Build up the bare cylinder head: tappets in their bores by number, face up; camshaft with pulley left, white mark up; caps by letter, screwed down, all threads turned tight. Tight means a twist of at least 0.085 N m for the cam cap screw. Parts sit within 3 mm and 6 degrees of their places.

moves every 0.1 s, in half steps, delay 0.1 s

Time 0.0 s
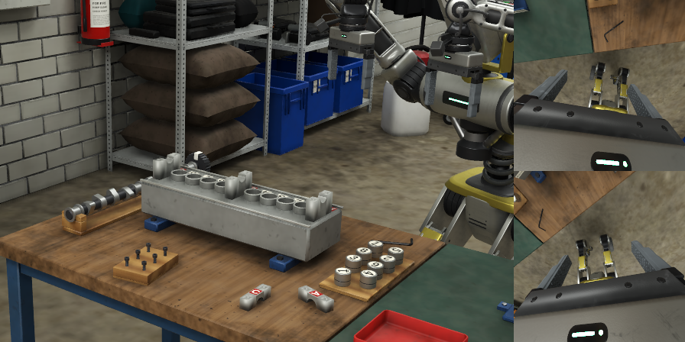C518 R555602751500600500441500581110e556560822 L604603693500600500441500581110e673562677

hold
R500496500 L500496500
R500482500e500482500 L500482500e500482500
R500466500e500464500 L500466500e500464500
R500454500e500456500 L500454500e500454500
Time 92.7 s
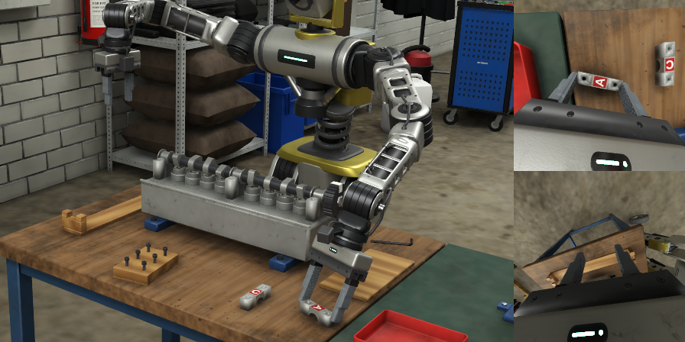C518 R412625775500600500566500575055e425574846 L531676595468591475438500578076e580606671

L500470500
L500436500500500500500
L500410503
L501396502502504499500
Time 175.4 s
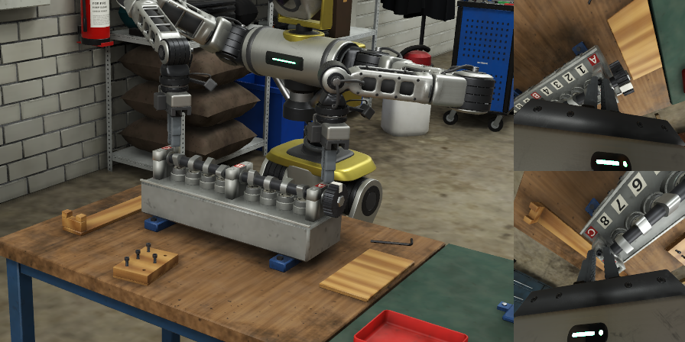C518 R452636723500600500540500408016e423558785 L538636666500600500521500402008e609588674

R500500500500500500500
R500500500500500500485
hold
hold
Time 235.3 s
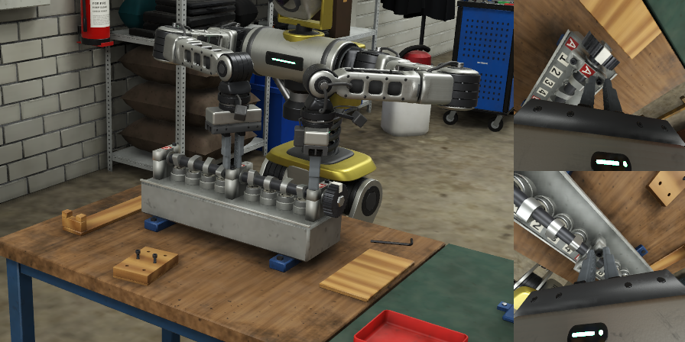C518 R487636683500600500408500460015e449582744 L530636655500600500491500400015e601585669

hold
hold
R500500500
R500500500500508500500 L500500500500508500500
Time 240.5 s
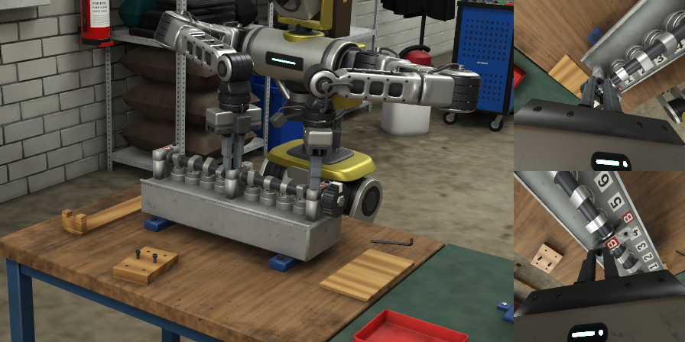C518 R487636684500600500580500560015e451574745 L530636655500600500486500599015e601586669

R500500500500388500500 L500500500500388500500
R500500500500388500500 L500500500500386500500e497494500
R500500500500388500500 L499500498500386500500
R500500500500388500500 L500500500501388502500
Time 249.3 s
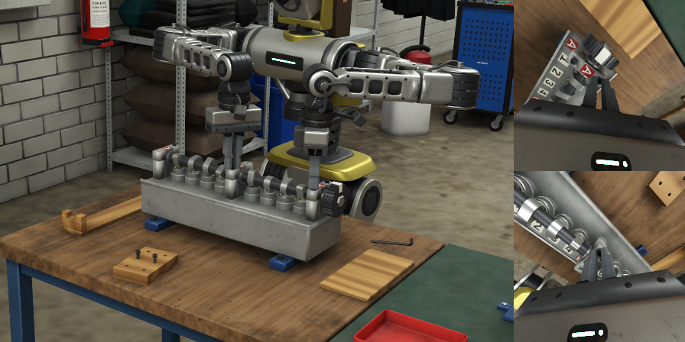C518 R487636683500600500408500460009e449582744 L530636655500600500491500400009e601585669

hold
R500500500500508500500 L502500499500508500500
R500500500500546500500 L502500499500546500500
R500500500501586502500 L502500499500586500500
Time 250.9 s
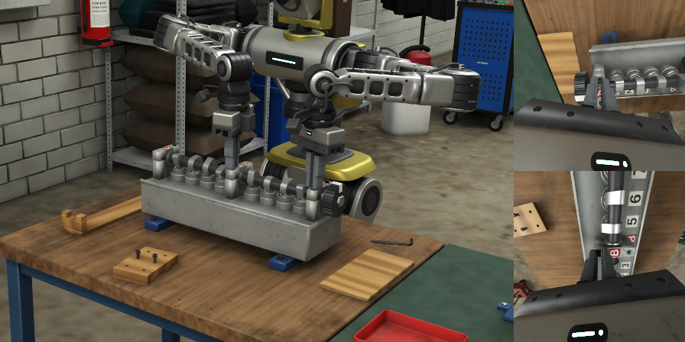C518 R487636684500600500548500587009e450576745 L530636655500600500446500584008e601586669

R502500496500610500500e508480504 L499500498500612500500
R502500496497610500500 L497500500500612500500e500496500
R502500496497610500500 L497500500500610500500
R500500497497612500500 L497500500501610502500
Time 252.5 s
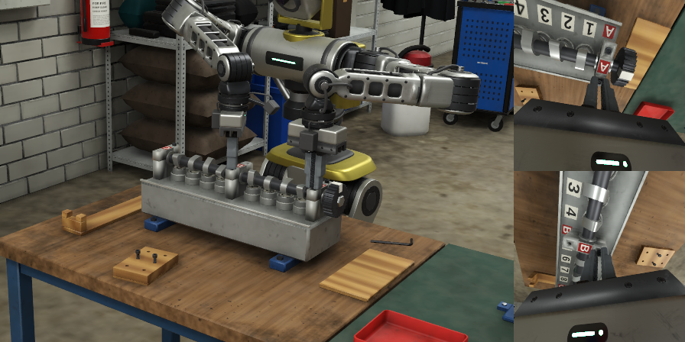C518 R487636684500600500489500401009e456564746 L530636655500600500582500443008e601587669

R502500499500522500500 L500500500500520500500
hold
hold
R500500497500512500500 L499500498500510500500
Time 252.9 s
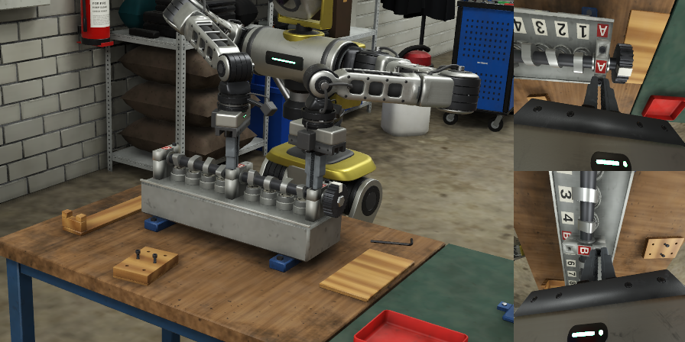C518 R487636684500600500475500403008e457563746 L530636655500600500574500433008e601587669

R500500497500528500500 L499500498500522500500
R499500498500536500500 L499500498500526500500
R499500498500536500500 L500500500500524500500
R499500498498536501500 L500500500500524500500
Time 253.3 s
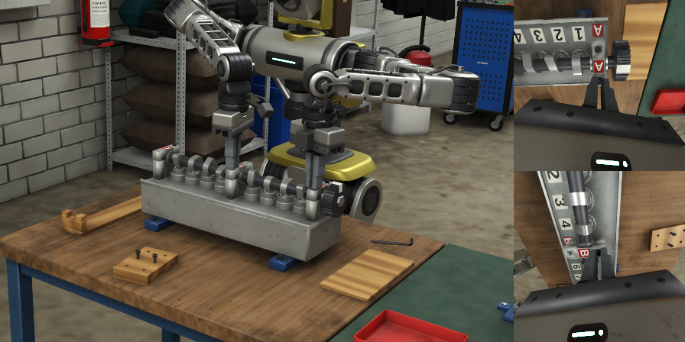C518 R487636684500600501456501410008e457563746 L530636655500600500564500423008e601587669

R499500498498534501500 L500500500500524500500
R499500498500524500500 L500500500500516500500
L500500500500508500500
hold
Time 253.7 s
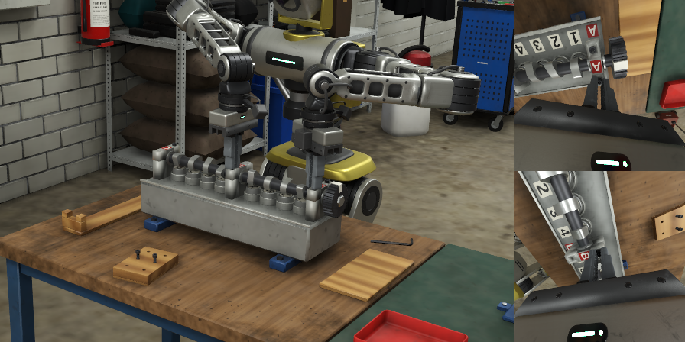C518 R488636684500600500440500420008e458561746 L530636655500600500553500415008e601587669

hold
R499500498500500500510 L500500500500500500510
hold
hold
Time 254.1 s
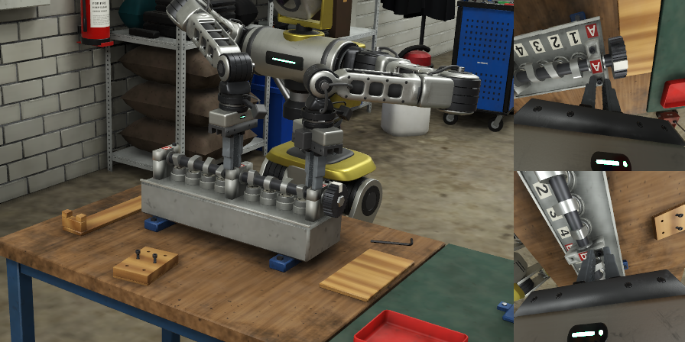C518 R487636683500600500439500420018e458561746 L530636655500600500553500415018e601587669

hold
R501496502 L500496500
R500484503500498500500 L500484500
R494468505500494500500 L497470500500498500500
R474458525500474500500 L479456497498482501500
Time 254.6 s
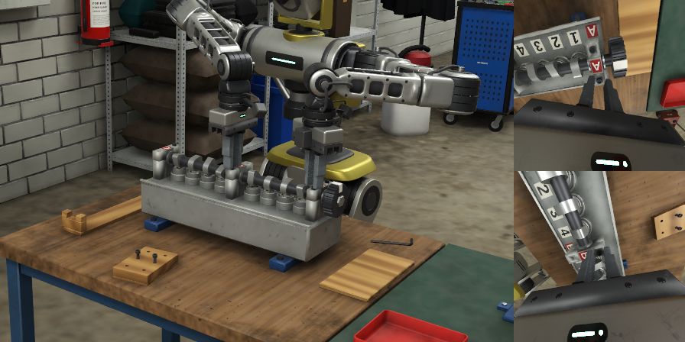C518 R487634684500600500440500420018e458560747 L530634655500600500553500415018e600586669

R452456546500450500500 L458450494498462504500
R434472564500432500500 L435468492496442508500e455476483
R427488572500424500500 L426492489496426508500
R424498574502420499500 L419508487498420510500
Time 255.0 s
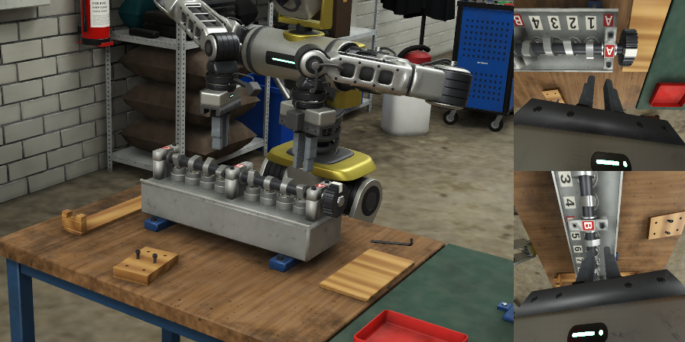C518 R476627695500600500476500403018e443555759 L520626654496600497578501437018e591582665

R423498576502418499500 L417512489499420514500
R423500576500418500500 L419512487499422514500
R424498577501418502500e436510583 L419512487500422516500e441494489
R424498574503418500500e444514586 L419514487501420517500e441494492
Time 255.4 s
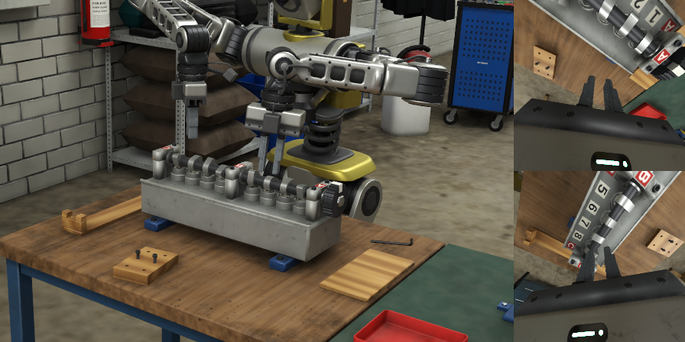C518 R462626709500600499528499404018e430556772 L504628651491599493598508484018e581582663

R424498574502418499500e450520589 L420514486504420517500e441498495
R423498576500418500500 L419514487505422519500
R423498576501418502500 L419512487505422519500
R424498574501418502500 L420512489508422519500
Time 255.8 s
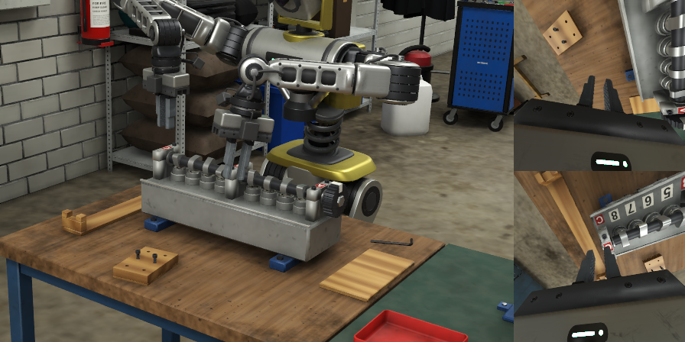C518 R445626726500600499578499438018e419560792 L487631649484598488589520541018e567581662

R424498574500418500500 L419512487510422521500
R423498576500418500500 L419514487508424522500
R423500576501418502500e494530589 L420514489509424524500e439506512
R424498574501416502500 L424520488512424524500e441510513
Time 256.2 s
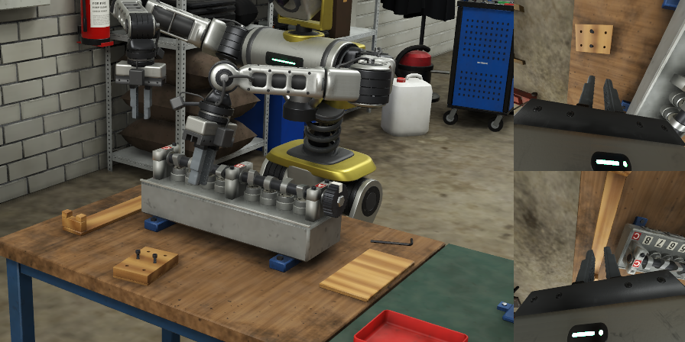C518 R429625742500600499600500493018e414569813 L469634646478596483548526584018e553584663

R424498574502416499500 L429526487513424525500e445516515
R426498573502420499500 L434536490515424527500e450522516
R429498568500426500500 L440546491518426527500
R446498551501442502500 L448556491518428527500
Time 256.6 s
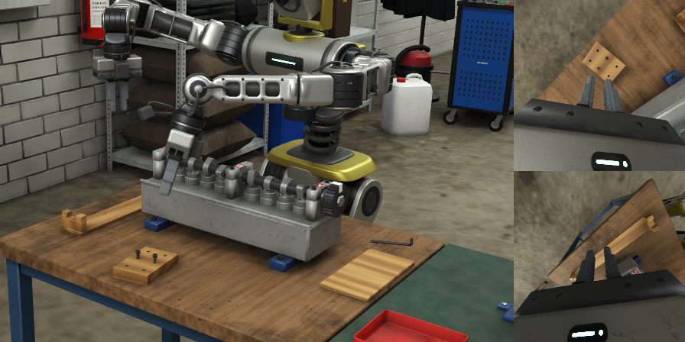C518 R412625759501600500586500551018e415576831 L453640644471593478491520598018e541587666

R467500533501462502500 L454568492516434526500
R484500516501480502500 L466576494512450521500
L481574495509470514500
L493558498504486507500
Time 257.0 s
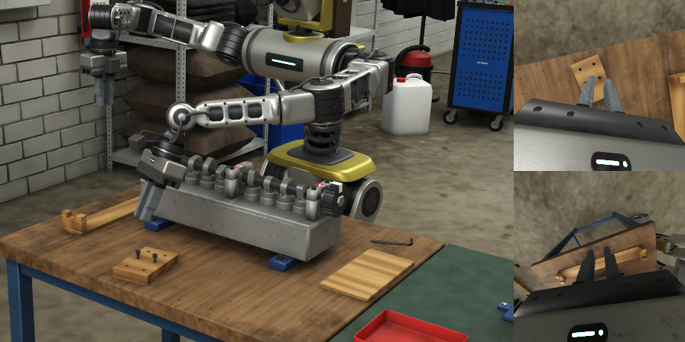C518 R404625767500600500566500575018e416580837 L443654643466591475445503584018e533596670

L497540500
L500520500
hold
hold
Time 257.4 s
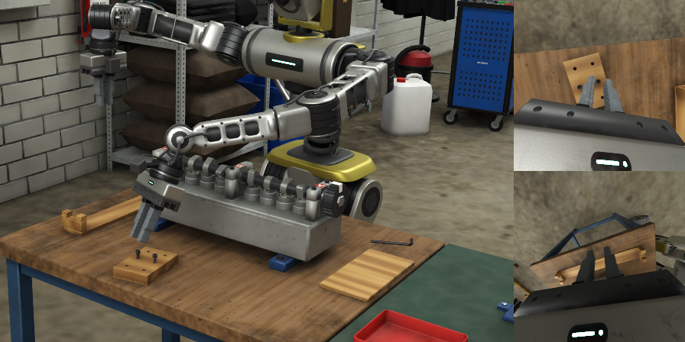C518 R404625767500600500566500575018e416580837 L442663642465590474440500580018e531602671

hold
L501510502
L501520502
L501524502e493506504
L500522500
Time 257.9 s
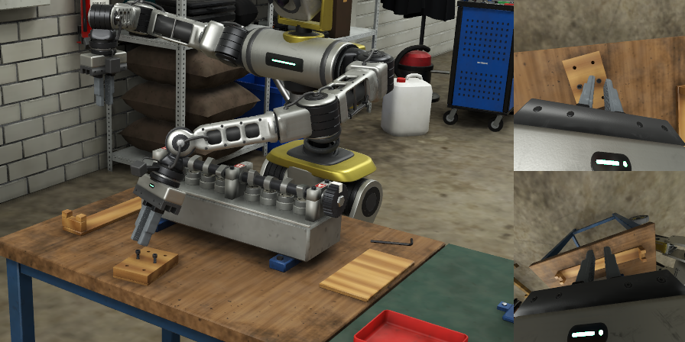C518 R404625767500600500566500575018e416580837 L443665642465590474440500580018e531603671

L500520500
L500520500
hold
L500502500
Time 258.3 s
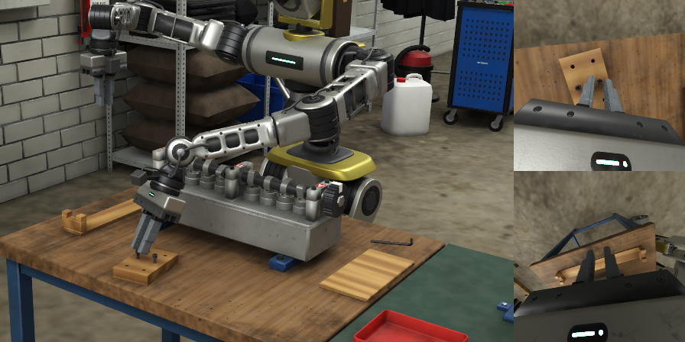C518 R404625767500600500566500575018e416579837 L443670642465590474440500580018e531604672

L500500500500500500482
hold
hold
hold
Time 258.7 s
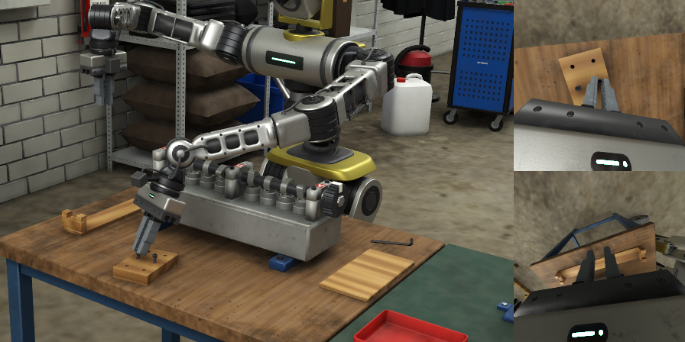C518 R404625767500600500566500575018e416579837 L443670642465590474440500580009e531605672

L500498500
L500484500
L500466500
L500444500
L500430506
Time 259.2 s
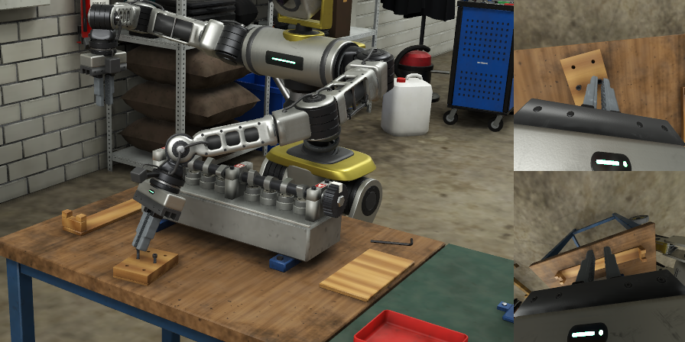C518 R404625767500600500566500575018e416579837 L443667642465590474440500580009e531603672

L501422526502506499500e514456488
L502422548502512499500e518452487
L503426566500516497500
L503428578500516497500
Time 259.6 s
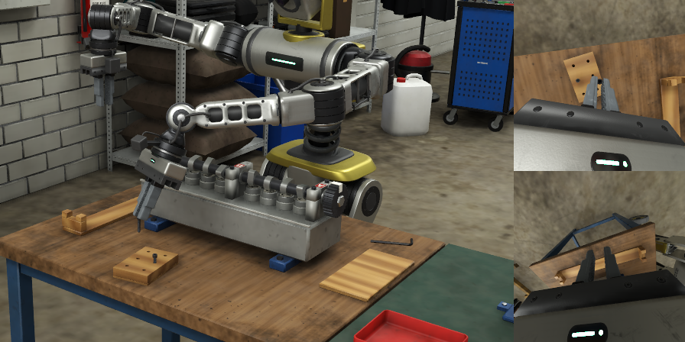C518 R404625767500600500566500575018e416580837 L443649650464590476445500583009e535592669

L503434587502518499500
L502440590500518500500
L503448594500518500500
L502452598502518499500
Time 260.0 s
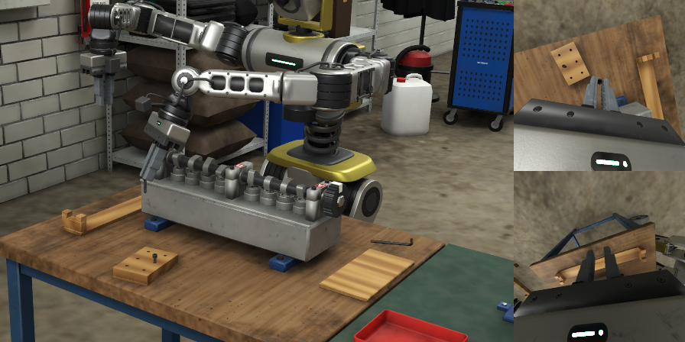C518 R404625767500600500566500575018e416580837 L443636666462590480455500589009e536587668

L502456598502518499500e489468509
L503458600500518500500
L504464601500518500500
L502472605501516502500
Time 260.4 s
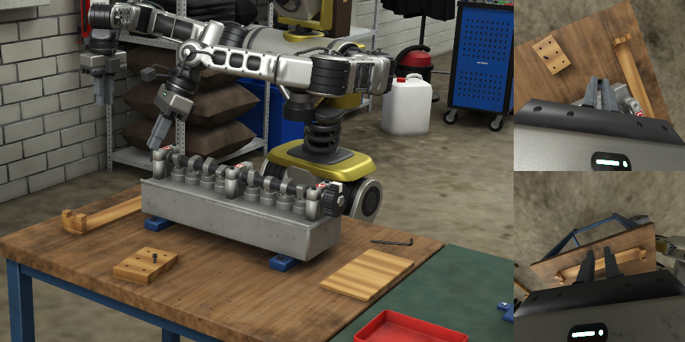C518 R404625767500600500566500575018e416579837 L444626687460590486467500594009e534580670

L501486601501516502500
L504498591500516500500
L503512560500510500500
L500522528e491502505
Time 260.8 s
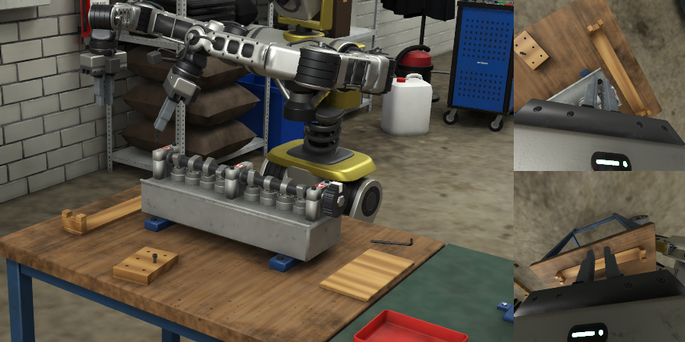C518 R404625767500600500566500575018e416579837 L445623710457590491480500598009e528578674

L499518508
L498506501500502500500
R500500500
hold
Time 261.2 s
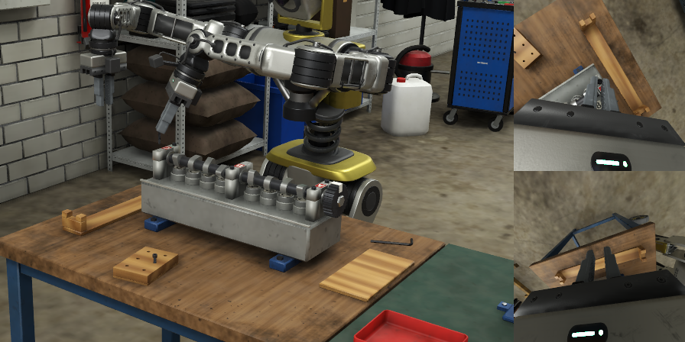C518 R404625767500600500566500575018e416579837 L445626712457590492481500598009e527578675

L502502499
L500508497
L500514497
L499516498
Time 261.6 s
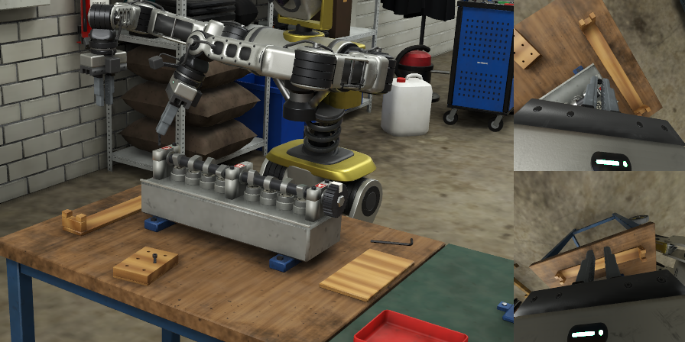C518 R404625767500600500566500575018e416579837 L445627712457590492481500598009e527579674

L500516500
L500514500
L500512500
L500508500
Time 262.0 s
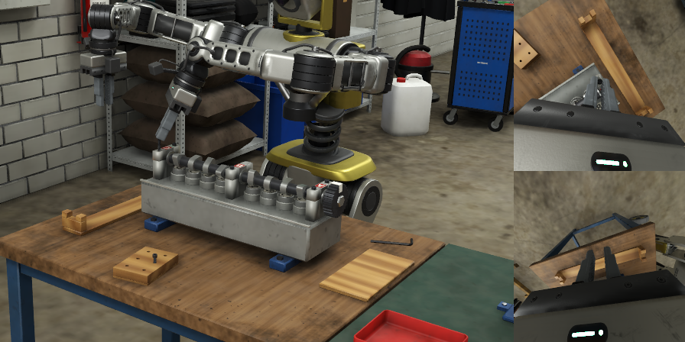C518 R404625767500600500566500575018e416579837 L445630712457590492481500598009e527581674

hold
hold
hold
L499508498
L499518498
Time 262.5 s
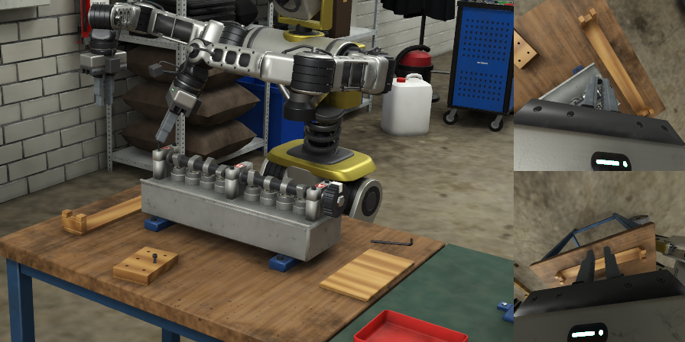C518 R404625767500600500566500575018e416579837 L445631712457590492481500598009e527581674

L500524500
R500498500 L500522500
R502486499500498500500
R506474492500490500500 L500504500500500500510
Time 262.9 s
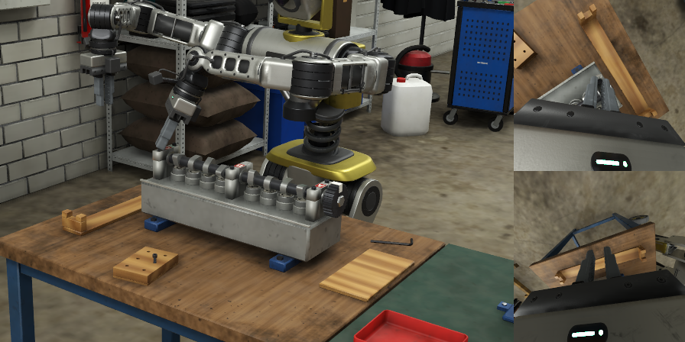C518 R404624767500600500566500575018e416579837 L445635712457590492481500598008e527583674

R519476473500466500500 L500500497500500500510
R534484453500442500500 L502498499
R543498443500428500500e490476451 L507486502
R546508440499424498500e492476447 L513470500
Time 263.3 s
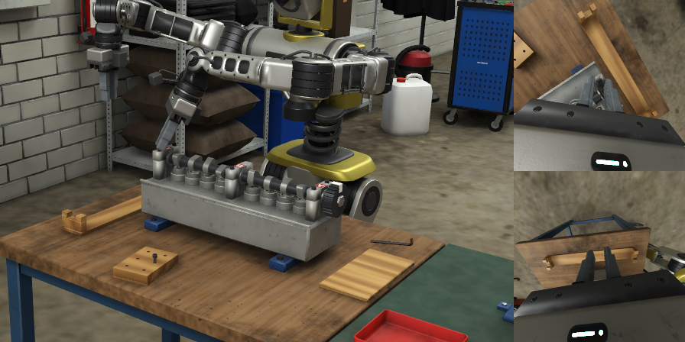C518 R409620760499600500540500592018e415576832 L445635712457590492481500598018e527584674

R546510440500422500500 L519450489500496500500
R546512440500422500500 L520442470500494500500
R546512440499422498500 L512460437502490499500
R545512441500424497500 L507490405502484499500e539496481
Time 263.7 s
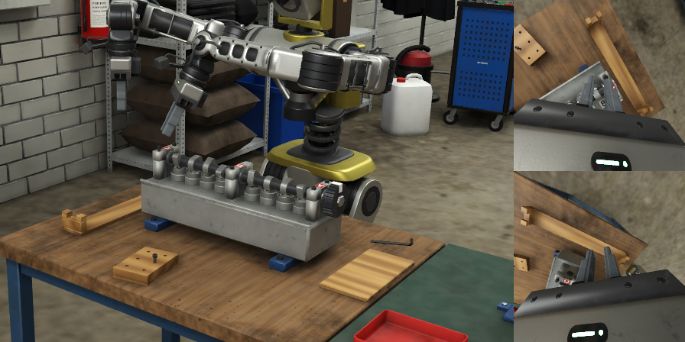C518 R419622747500600500483500598018e413572820 L449625707457590491478500598018e531579672

R546510440500424500500 L504508390502482499500
R546510440500422500500 L504512390500482500500
R546512440500422500500e506496432 L505516391499482498500
R546512440499422498500e510496431 L504520392499480498500
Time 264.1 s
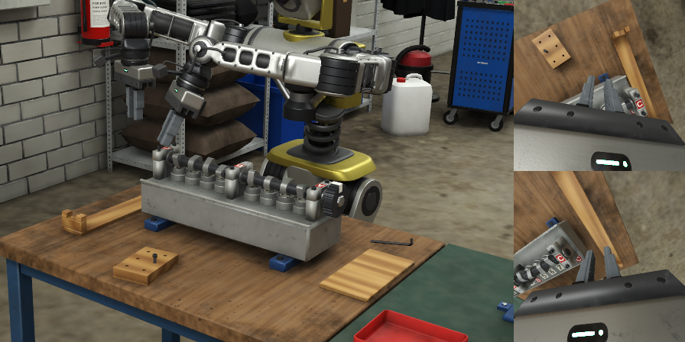C518 R430625732500600500426500568018e413571801 L450626681460591485464500593018e540581667

R545512441499424498500 L504522392500480500500
R545512441500424500500 L504520392500482500500
R545510439500422500500 L505520391498482501500
R543510443500426500500 L505524394498482501500
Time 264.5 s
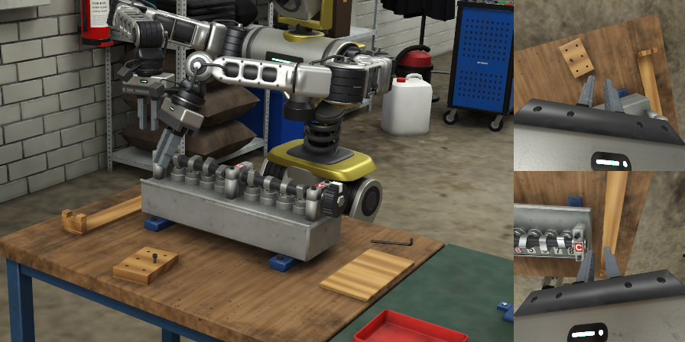C518 R440627719500600501401500516018e416572786 L451631658463591480451500587018e543585666

R533514459497444500500 L505542404498480501500e494518500
R519516476497466500500 L503560419498480501500e491522502
R507510489500484500500 L500578445498482501500
L500590469498486501500
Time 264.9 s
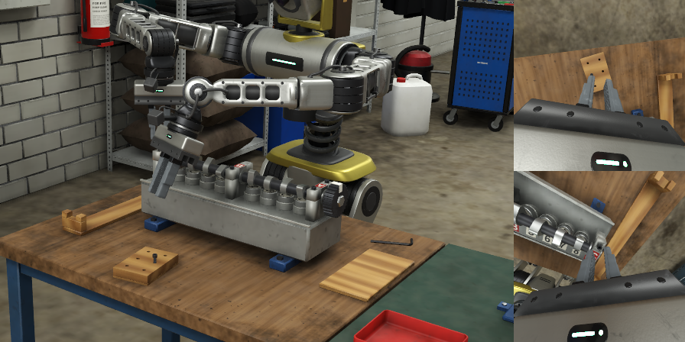C518 R445630713500600500401500487018e418574780 L451641641465590475440500580018e542588666

L500590484498490501500
R500500500 L500580494
L500562500
L500542500
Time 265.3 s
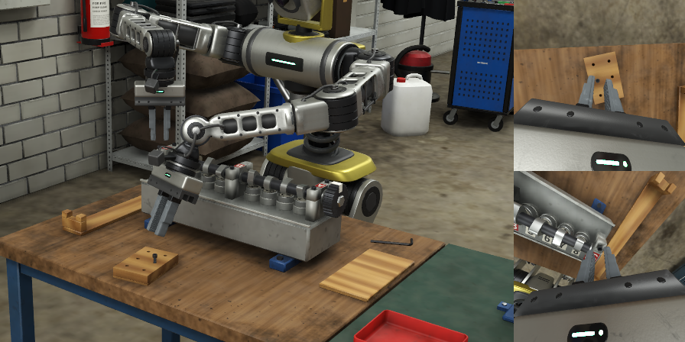C518 R445630712500600500401500487018e419575779 L451661638467590472436500577018e540599667

L500522500
hold
hold
hold
L500508500
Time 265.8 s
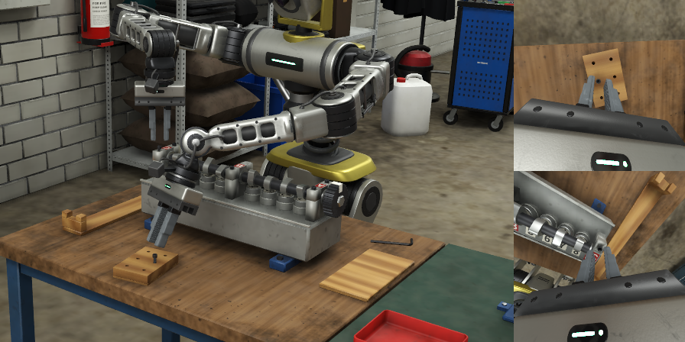C518 R445630712500600500401500487018e419575779 L451663638466590472436500577018e539601667

L500518500
L501524502
L501522502e497506503
L500520500e494500502
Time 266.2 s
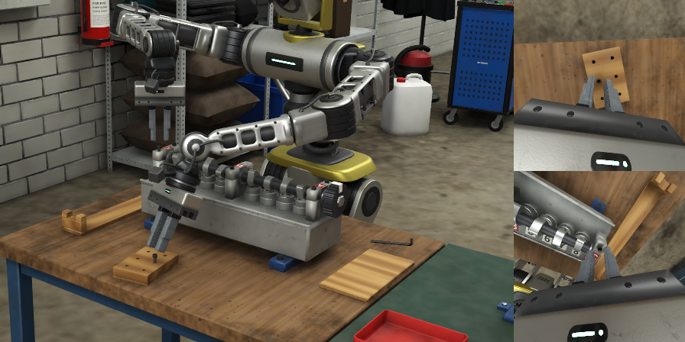C518 R445630712500600500401500487018e419575779 L451667638467590472436500577018e539602668

L500516500e494506502
L500510500e498508501
L498502501500500500482e498504501
Le497496500
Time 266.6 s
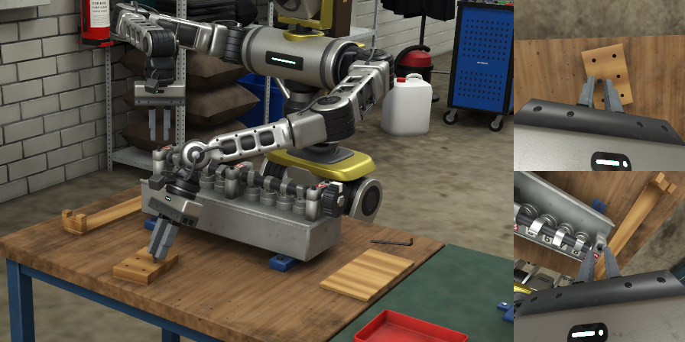C518 R445630712500600500401500487018e419574779 L452670638466590472436500577018e539603668

L500500500
hold
L500498500
L500482500
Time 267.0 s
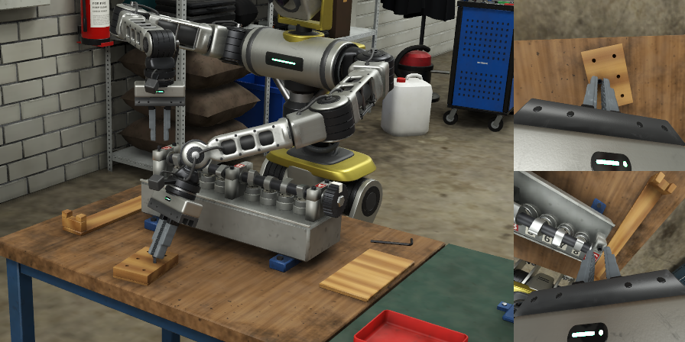C518 R445630712500600500401500487018e419574779 L451670638467590472436500577009e538603668

L500464500
L501442502
L504426505500504500500
L512414514502512499500
